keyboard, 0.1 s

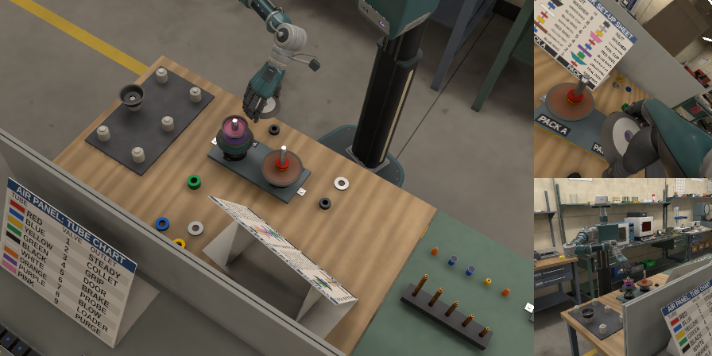R 49 1474 1143, -7 99 -8, -60 -10 -80, 92, tips 15 -9 124, 21 99 125, 4 97 125, -13 96 122, -28 93 108. Base. Camera 2506, 3 85 52, 100 -4 0

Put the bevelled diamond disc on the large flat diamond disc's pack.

> d11 r5 s21 q2 x15
